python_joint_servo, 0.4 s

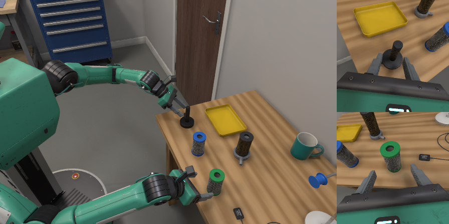R joints 61 -9 -42 59 -128 58 -21, 766 216 90, 39 72 -57, 89 -46 1, 85. L joints -16 58 27 128 -138 74 34, 509 531 78, 72 19 -67, 26 -97 0, 50. Torso joints 534. Camera 918 -239 868, -39 62 -68, 85 53 0
right.servo_j([1.065, -0.163, -0.732, 1.024, -2.237, 1.009, -0.363])
right.gripper.move(0.085)
left.servo_j([-0.275, 1.014, 0.470, 2.228, -2.412, 1.291, 0.597])
left.gripper.move(0.050)
torso.move(0.534)

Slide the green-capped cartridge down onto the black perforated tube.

left.servo_j([-0.405, 1.011, 0.631, 2.119, -2.081, 1.114, 0.168])
